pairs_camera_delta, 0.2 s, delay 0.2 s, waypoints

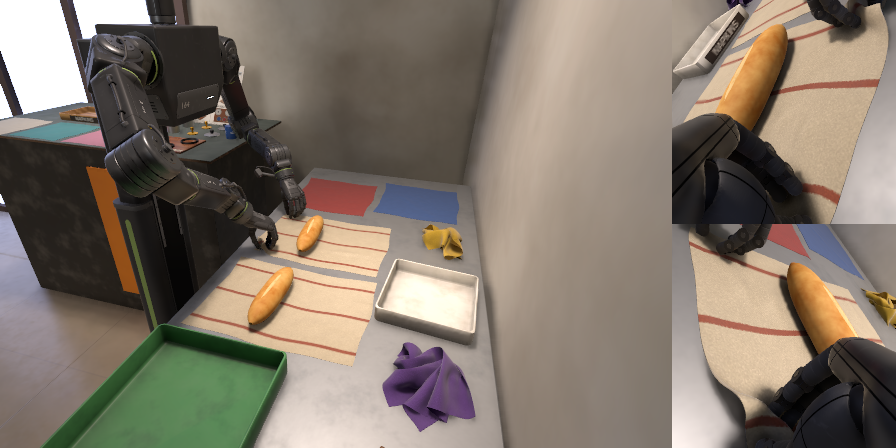R -208 57 1083, -1 88 48, 91 -20 38, 14, tips 12 22 104, 17 48 106, 4 49 105, -11 48 102, -23 50 92. L -152 -33 1252, -2 89 46, -58 -38 72, 16, tips 12 -22 105, 18 -49 106, 3 -52 105, -10 -49 102, -24 -53 92. Base. Camera 1383, 3 -88 -48

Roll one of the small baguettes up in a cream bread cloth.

R: position x=+6 y=+1 z=+3 rotation rx=+0.2 ry=+0.0 rz=+0.0 grip=-14 thumb thumb_x=+0 thumb_y=+7 thumb_z=+0 index index_x=+0 index_y=-9 index_z=-1 middle middle_x=+0 middle_y=-8 middle_z=+0 ring ring_x=+0 ring_y=-10 ring_z=+0 little little_x=+0 little_y=-8 little_z=+0 | L: position x=+4 y=+6 z=-2 grip=-15 thumb thumb_x=+0 thumb_y=-8 thumb_z=+0 index index_x=+0 index_y=+9 index_z=-1 middle middle_x=+0 middle_y=+6 middle_z=+0 ring ring_x=+0 ring_y=+9 ring_z=+0 little little_x=+1 little_y=+10 little_z=-1 | base forward=+0 left=-1 turn_left=+0.0
